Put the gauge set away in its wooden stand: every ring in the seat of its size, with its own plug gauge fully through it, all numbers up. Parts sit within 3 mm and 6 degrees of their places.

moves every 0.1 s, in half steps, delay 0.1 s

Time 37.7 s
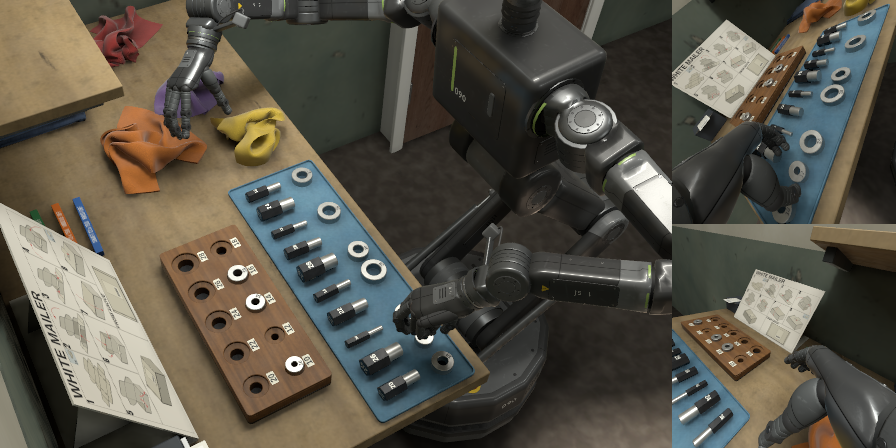C550 R440769537525589462437485424096t515488623i521606624m504606625r487607622l472604602e487763629 L544798439498600500600502492050t515486624i524420625m506420625r490460566l479461559e643734418

L503534504t500495500i500505500m501505500
L504540502i500505500
L503534499t500496500i500505500m500505500
L500518500t500496500i500505500m500505500
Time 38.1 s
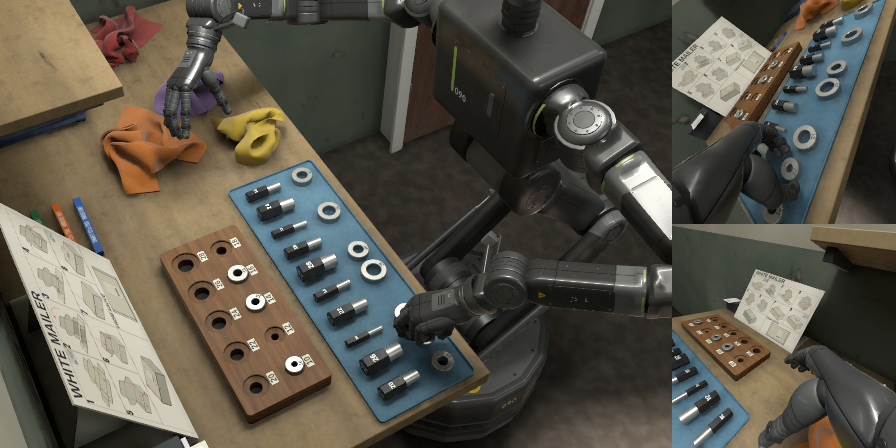C550 R440769537525589462437485424096t515488623i521606624m504606625r487607622l472604602e487763629 L544804439498600500600502491040t515481624i524426625m507425625r490460566l479461559e642735418

Li500505500m500505500
Lt500497500i500505500m500505500
L502498501t500497500i500505500m500505500
Lt500497500i500505500m500505500
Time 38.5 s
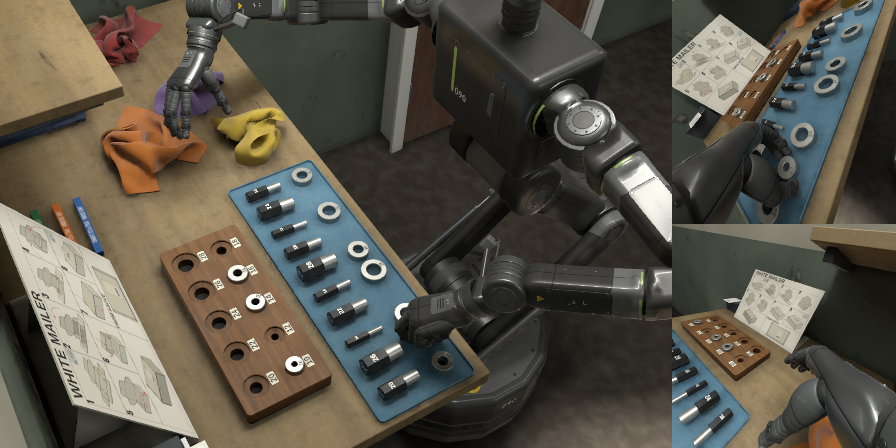C550 R440769537525589462437485424096t515488623i521606624m504606625r487607622l472604602e487763629 L544805439498600500600502491031t515477624i524432625m507431625r490460566l479461559e642736417

Lt500496500i500505500m499500500
Li499503499m500502499
Lt501484496i499507498m499508497r500500498l500499498
L500486500t502474492i498512496m500513495r500500497l501500497
L496472500t502479494i499510497m500510496
